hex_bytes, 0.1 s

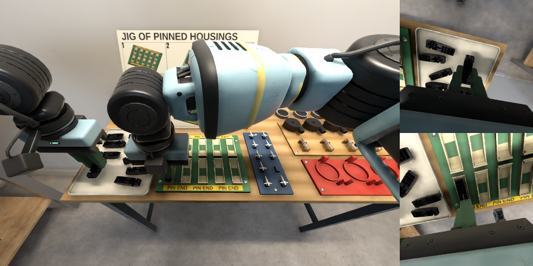R -77 318 159, 0 100 0, 100 0 -1, 0. L -252 296 173, 0 100 0, -100 0 0, 18. Base. Head 0 48. Camera 356, 0 74 67, 100 0 0

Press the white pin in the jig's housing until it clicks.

7F48CF7EB800800800C5C7F970D7FE800800800E2B800800800800800
